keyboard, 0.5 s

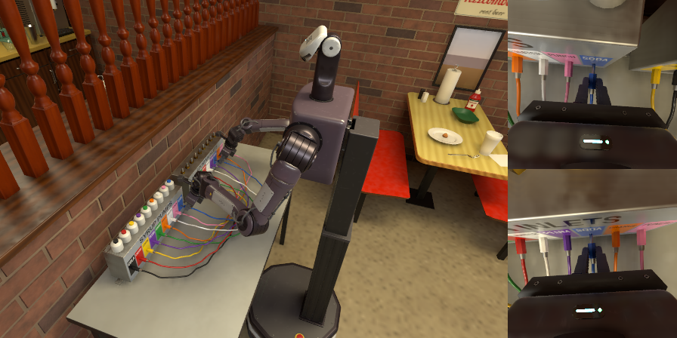R -136 1035 1460, -40 91 13, 31 0 95, 13. L -259 1034 1080, -40 91 13, 31 0 95, 13. Base. Camera 1878, 3 60 80, 100 -5 0

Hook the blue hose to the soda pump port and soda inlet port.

R> a20 r3 w7 i1 j2 x13 L> a21 r3 w7 j2 x13 B -1 0 0.0
